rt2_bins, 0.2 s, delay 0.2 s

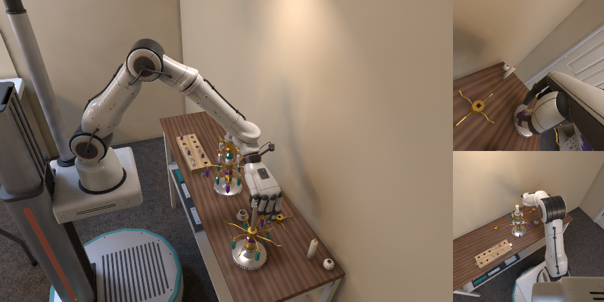R 574 -331 113, -14 -19 -97, 16 -97 17, 13, tips 30 40 177, 30 92 177, 8 57 91, -14 54 84, -30 54 77. Base. Camera 170 -952 945, 30 74 -60, 93 -36 3

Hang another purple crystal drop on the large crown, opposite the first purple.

0 126 137 147 130 125 126 231 128 128 128 128 128 128 128 128 128 128 128 128 128 128 128 128 128 128
